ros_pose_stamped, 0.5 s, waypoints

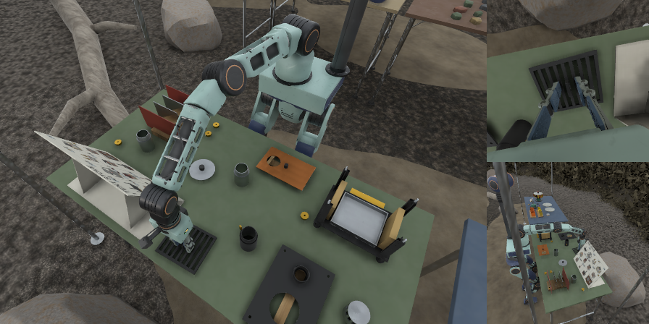R 713 -6 33, -1 2 -100, 8 -100 -2, 36. Base. Camera 862 321 866, -50 -33 -80, -54 84 0
pose: {position: {x: 0.7125, y: -0.0064, z: 0.0328}, orientation: {x: -0.999, y: -0.042, z: 0.003, w: 0.009}}
gripper: {position: 0.0365}
base: {forward: 0.0000, left: 0.0000, turn_left: 0.000}

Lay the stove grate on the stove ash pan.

pose: {position: {x: 0.7124, y: -0.0067, z: 0.0303}, orientation: {x: -0.999, y: -0.042, z: 0.002, w: 0.009}}
gripper: {position: 0.0005}
base: {forward: -0.0001, left: 0.0000, turn_left: 0.000}
